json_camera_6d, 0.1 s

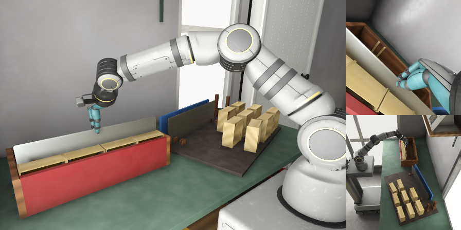R -237 44 711, -4 94 35, -58 -30 75, 0, tips 13 34 105, 20 43 106, 6 43 105. Base. Camera 428, 2 -95 -30
{"arm": {"position": [-0.237, 0.044, 0.711], "rotation": [-0.812, 0.175, -0.556, -0.582, -0.303, 0.754], "gripper": 0.000, "thumb": [0.013, 0.034, 0.105], "index": [0.020, 0.043, 0.106], "middle": [0.006, 0.043, 0.105]}, "base": [0.000, 0.000, 0.000]}

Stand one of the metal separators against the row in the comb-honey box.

{"arm": {"position": [-0.236, 0.066, 0.719], "rotation": [-0.797, 0.178, -0.578, -0.603, -0.300, 0.739], "gripper": 0.000, "thumb": [0.016, 0.053, 0.097], "index": [0.019, 0.039, 0.104], "middle": [0.004, 0.035, 0.100]}, "base": [0.000, 0.000, 0.000]}
